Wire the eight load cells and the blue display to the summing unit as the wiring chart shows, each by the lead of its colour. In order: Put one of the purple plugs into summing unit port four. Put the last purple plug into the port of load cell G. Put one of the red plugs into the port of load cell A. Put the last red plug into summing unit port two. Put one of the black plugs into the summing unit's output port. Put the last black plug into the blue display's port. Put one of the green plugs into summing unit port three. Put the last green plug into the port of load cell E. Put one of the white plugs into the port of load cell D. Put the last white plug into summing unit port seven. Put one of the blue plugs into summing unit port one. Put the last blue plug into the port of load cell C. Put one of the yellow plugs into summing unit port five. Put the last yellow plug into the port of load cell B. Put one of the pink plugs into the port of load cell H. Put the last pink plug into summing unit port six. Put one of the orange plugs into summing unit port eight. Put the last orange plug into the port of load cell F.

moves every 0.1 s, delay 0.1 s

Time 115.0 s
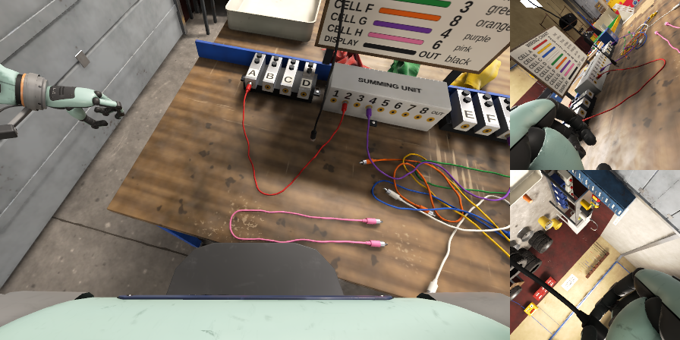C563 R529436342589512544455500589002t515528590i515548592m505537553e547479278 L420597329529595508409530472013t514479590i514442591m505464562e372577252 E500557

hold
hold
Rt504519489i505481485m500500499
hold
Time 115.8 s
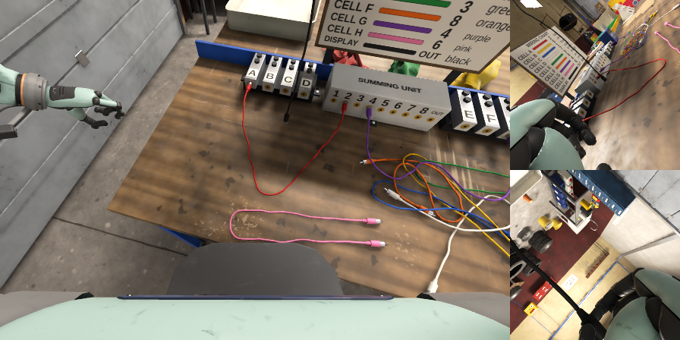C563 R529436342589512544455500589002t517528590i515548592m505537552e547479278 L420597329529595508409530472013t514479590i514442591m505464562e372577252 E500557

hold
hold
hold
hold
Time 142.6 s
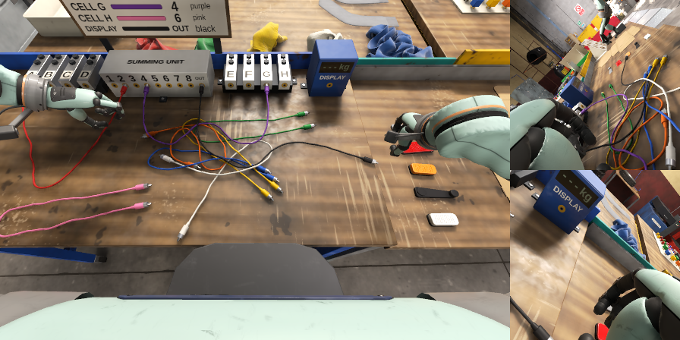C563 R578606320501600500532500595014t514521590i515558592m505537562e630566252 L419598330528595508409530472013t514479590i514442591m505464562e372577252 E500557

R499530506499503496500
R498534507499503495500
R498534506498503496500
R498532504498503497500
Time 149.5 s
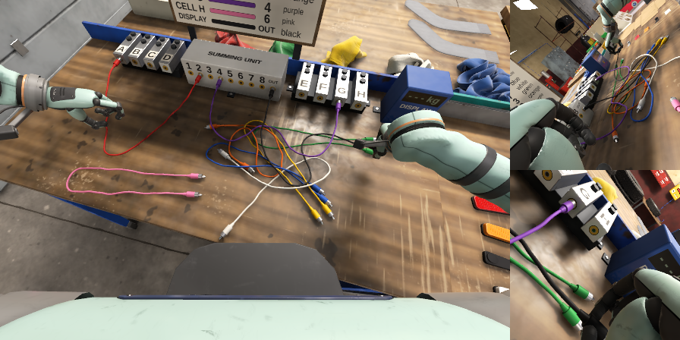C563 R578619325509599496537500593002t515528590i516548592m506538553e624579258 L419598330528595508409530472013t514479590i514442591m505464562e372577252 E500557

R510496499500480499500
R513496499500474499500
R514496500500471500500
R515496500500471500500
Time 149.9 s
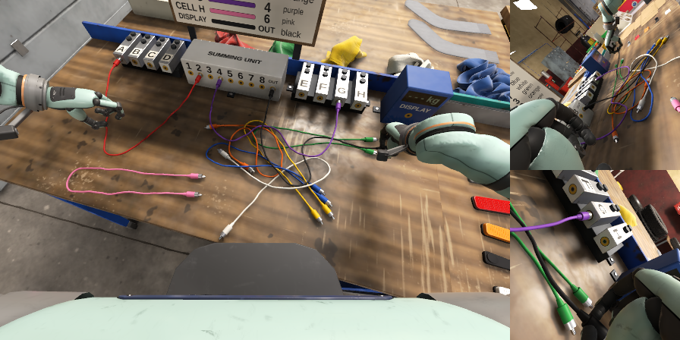C563 R582618325512599499505500600002t515529590i516548592m506538553e629571251 L419598330529595508409530472013t514479590i514442591m505464562e372577252 E500557

R515496499500471500500
R514496499501470499500
R514495500501470499500
R515495500500471500500
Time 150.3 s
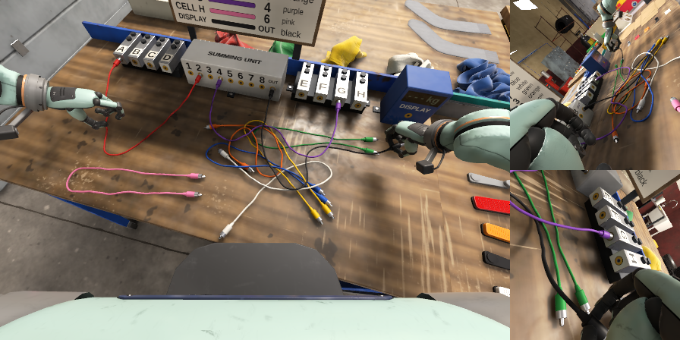C563 R588617325513599505460501592002t515529590i516548592m506538553e633556244 L419598330528595508409530472013t514479590i514442591m505464562e372577252 E500557

R516495500500471500500
R516496500501471500500
R515496500501471500500
R514496500501471500500
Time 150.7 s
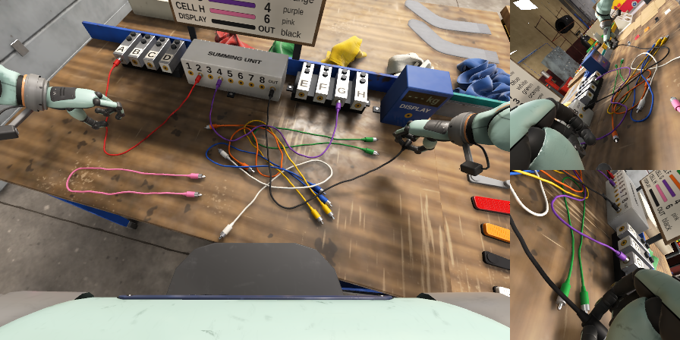C563 R595616326510599510425500567002t515529590i516548592m506538553e634547243 L419598330528595508409530472013t514479590i514442591m505464562e372577252 E500557

R514496500501470500500
R514498502501472500500
R511506508501482499500
R507512513500492499500
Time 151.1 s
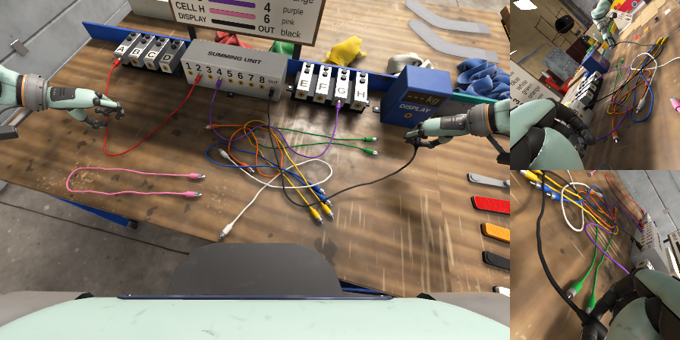C563 R601616327504599515405499531002t515529590i516548592m506538553e633554245 L419598330528595508409530472013t514479590i514442591m505464562e372577252 E500557

R503508509500497499500
hold
R500498498500500500500
R500498498
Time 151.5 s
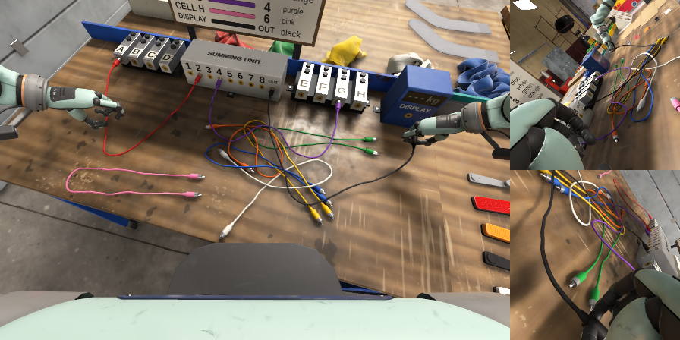C563 R602619330504599515404500526002t515529590i516548592m506538553e632560249 L419598329528596508409530472013t514479590i514442591m505464562e372577252 E500557

hold
hold
hold
R499499500
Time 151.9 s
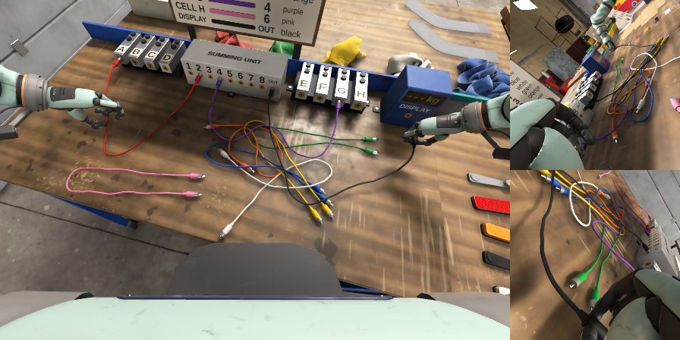C563 R602619330504599515404500527002t515529590i516548592m506538553e632561250 L419598330528596508409530472013t514479590i514442591m505464562e372577252 E500557

hold
hold
hold
hold
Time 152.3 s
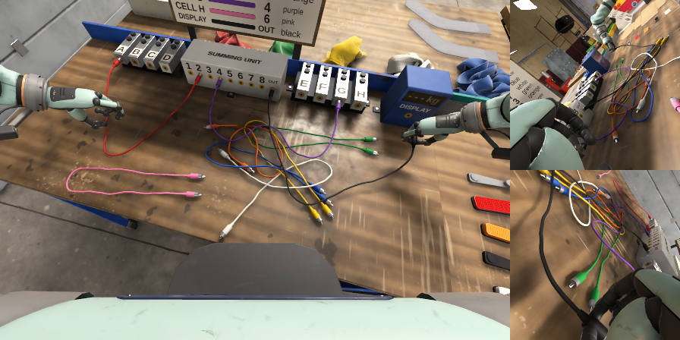C563 R602619331504599515404500527002t515529590i516548592m506538553e632561250 L419598330528595508409530472013t514479590i514442591m505464562e372577252 E500557

hold
hold
hold
hold
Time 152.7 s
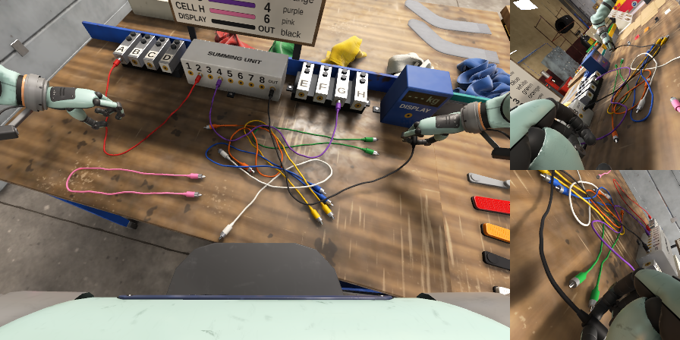C563 R602619331504599515404500527002t515529590i516548592m506538553e632561250 L419598330528596508409530472013t514479590i514442591m505464562e372577252 E500557

hold
hold
hold
hold
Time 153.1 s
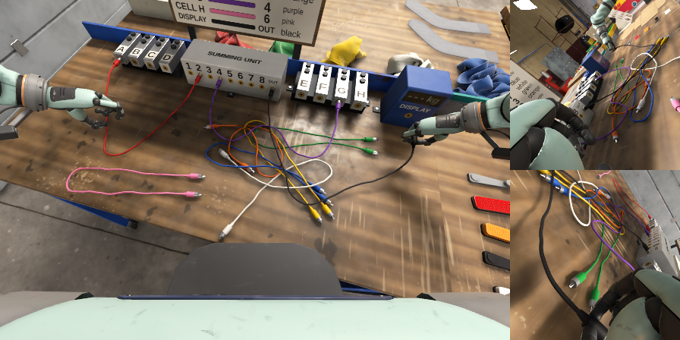C563 R602619331504599515404500527002t515529590i516548592m506538553e632561250 L419598330528596508409530472013t514479590i514442591m505464562e372577252 E500557

R502502509
R505505519
R507508524500499499500
R507509526
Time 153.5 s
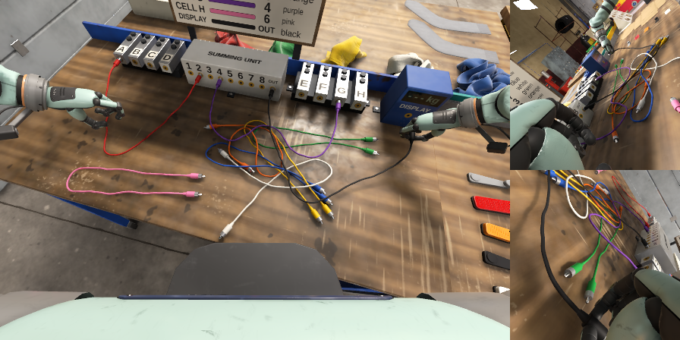C563 R604621336504599515404500526002t515529590i516548592m506538553e630564254 L419598330528596509409530472013t514479590i514442591m505464562e372577252 E500557

R506506523501499500500t502518489i505480485
R505502518
R504500513
R503499510
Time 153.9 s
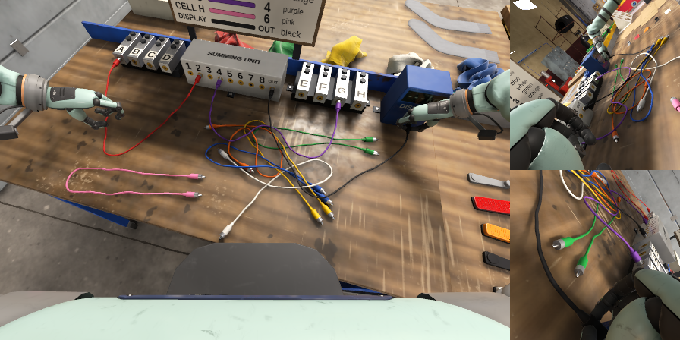C563 R606624346503599515403499525002t515528590i515548592m506538553e625569263 L419598329528596508409530472013t514479590i514442591m505464562e372577252 E500557

R503496508502500499500
R502494507503500498500
R503494508
R505497510
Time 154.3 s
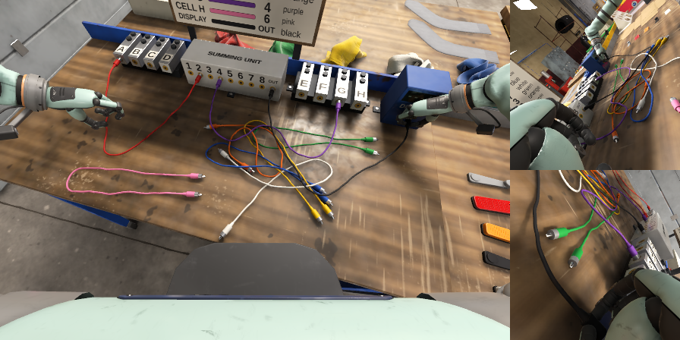C563 R607623349505598517403500525002t516528590i515548592m506538553e623570267 L419598330528595509409530472013t514479590i514442591m505464562e372577252 E500557

R505498508501501500500
R501501501499500500500
hold
hold
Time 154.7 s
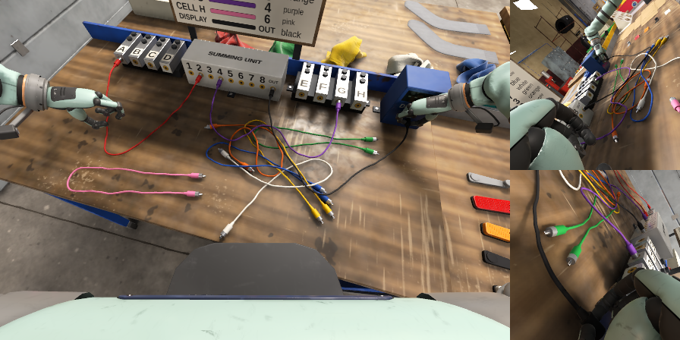C563 R607624350505598517403501525002t517528590i515548592m506538553e623571269 L419598330529595508409530472013t514479590i514442591m505464562e372577253 E500557

Ri505481486
hold
hold
R501499500
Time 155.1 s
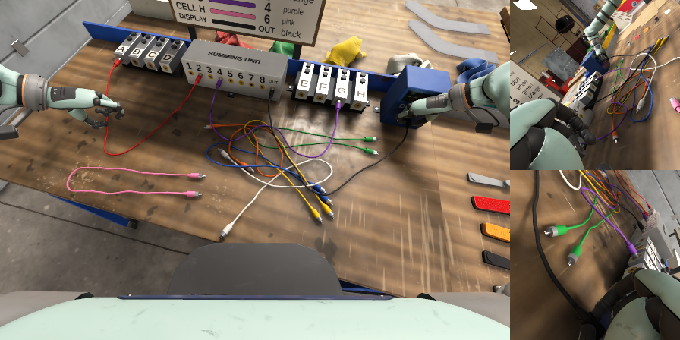C563 R607624350505598517403501525002t517528590i515548592m506538553e623570269 L419598330529595509409530472013t514479590i514442591m505464562e372577253 E500557

R501499499
R500499498
hold
hold
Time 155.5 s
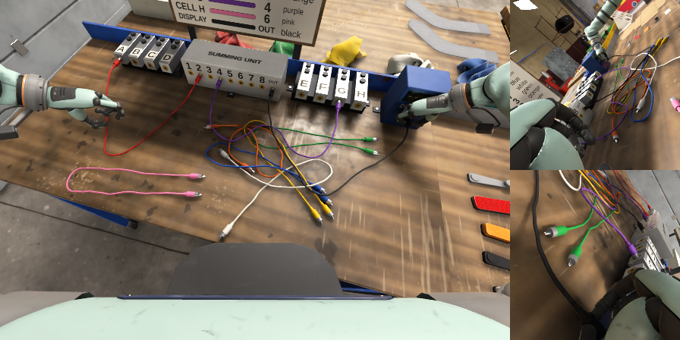C563 R607624350505598517403501525002t516528590i515548592m506538553e623570268 L419598330528595508409530472013t514479590i514442591m505464562e372577252 E500557

hold
hold
hold
hold
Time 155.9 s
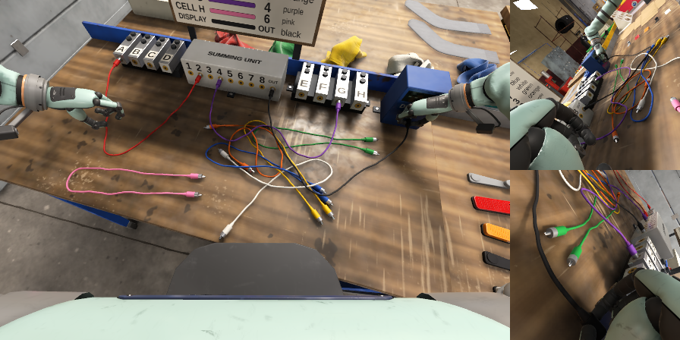C563 R607624349505598517403501525002t516528590i515548592m506538553e623570267 L419598330528595508409530472013t514479590i514442591m505464562e372577252 E500557

hold
hold
hold
hold
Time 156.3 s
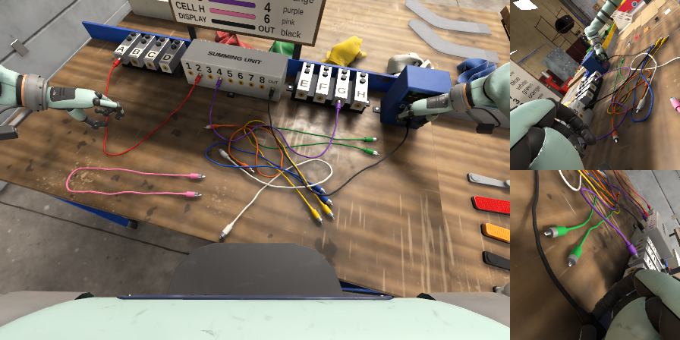C563 R607624349505598517403501525002t516528590i515548592m506538553e623570267 L419598330528595508409530472013t514479590i514442591m505464562e372577252 E500557

Rt502519489
hold
hold
R500498496501500500500
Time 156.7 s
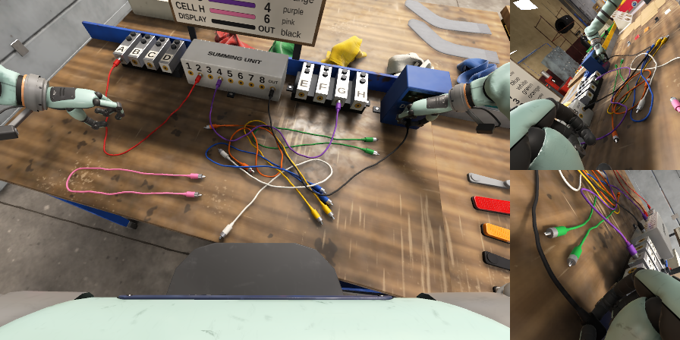C563 R607624349505598517403501525002t516528590i515548592m506538553e623570267 L419598329528595508409530472013t514479590i514442591m505464562e372577252 E500557

R499497491
R498497487501500501500
R497496487
R496495484
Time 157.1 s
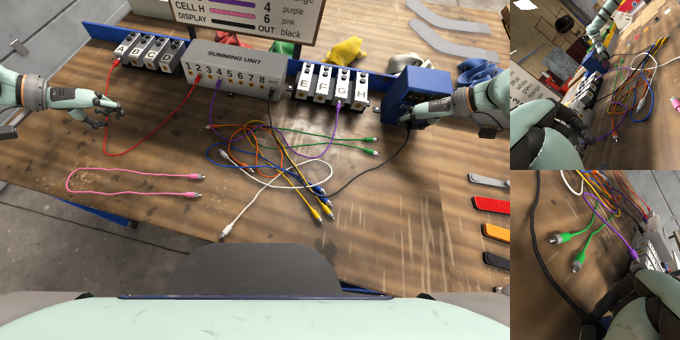C563 R606623346505598518403500525002t516528590i515548592m506538553e625569264 L419598329528595508409530472013t514479590i514442591m505464562e372577252 E500557

R494494480499501501500
R494493477498501501500
R494492475
R494492476498500501500
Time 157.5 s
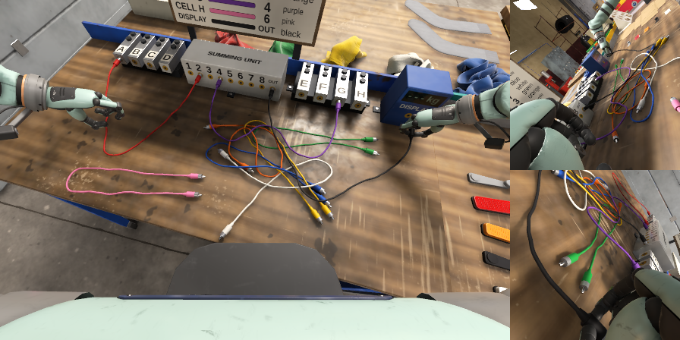C563 R604621337504598517403500526002t516528590i515548592m506538553e629566256 L419598330528595508409530472013t514479590i514442591m505464562e372577252 E500557

R495493479498501501500
R496495487
hold
R500499499
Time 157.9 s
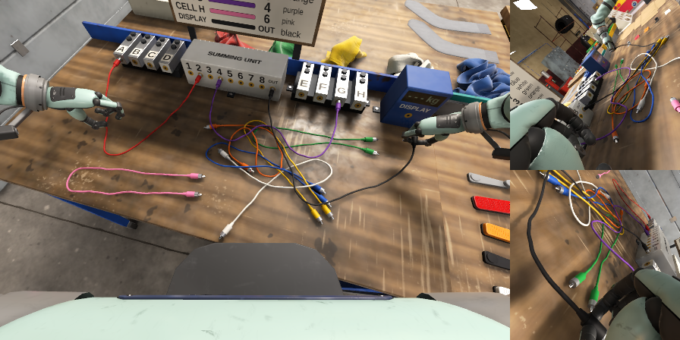C563 R602619331504599516404500527002t516528590i515548592m506538553e632561250 L419598330528595508409530472013t514479590i514442591m505464562e372577252 E500557

hold
hold
hold
R500498498
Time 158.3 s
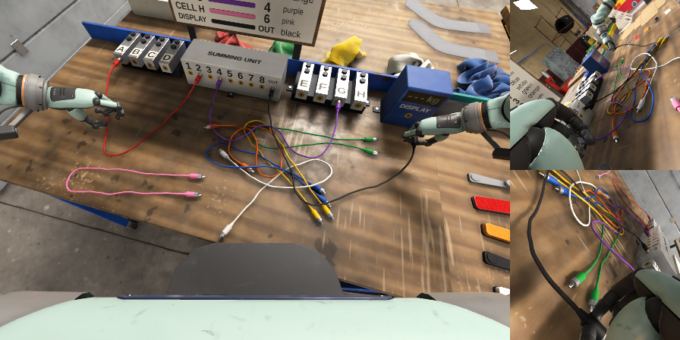C563 R602619330504599515404499527002t516528590i515548592m506538553e632562249 L419598330528596508409530472013t514479590i514442591m505464562e372577252 E500557

R500498498
hold
hold
R503502510500499500500
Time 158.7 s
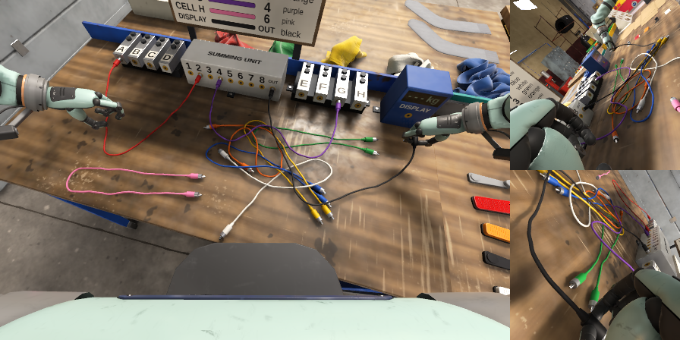C563 R602619330504599515404499527002t516528590i515548592m506538553e632561249 L419598330528596508409530472013t514479590i514442591m505464562e372577252 E500557

R506506521
R507508527500499500500
R508509529500498499500
R506506524t503519488
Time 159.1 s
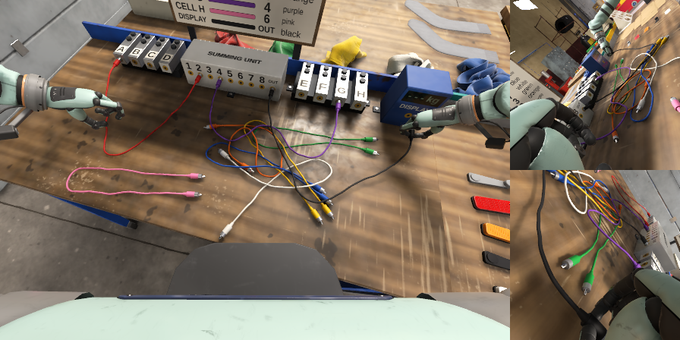C563 R605622340503599515403499525002t516528590i515548592m506538553e628567257 L419598330528596508409530472013t514479590i514442591m505464562e372577252 E500557

R504501517
R502499509
hold
R500498499501500500500
